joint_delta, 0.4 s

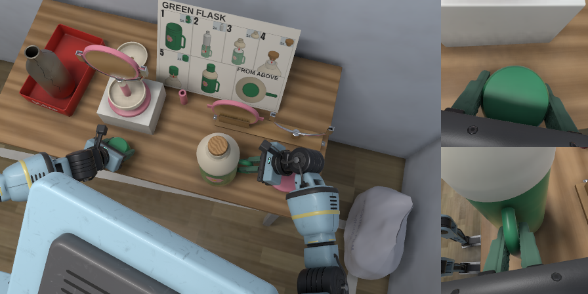R joints 50 22 -36 67 -98 79 -77, 514 -116 853, -5 73 -69, 100 7 -1, 14. L joints 57 53 -82 98 -150 41 51, 493 273 784, 54 -15 -83, -28 -96 -1, 64. Torso joints 502. Base. Camera 205 -124 2024, 28 7 -96, 25 -97 0

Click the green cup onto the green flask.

R499500500499501499498487 L587505507612568620491490 B500500500
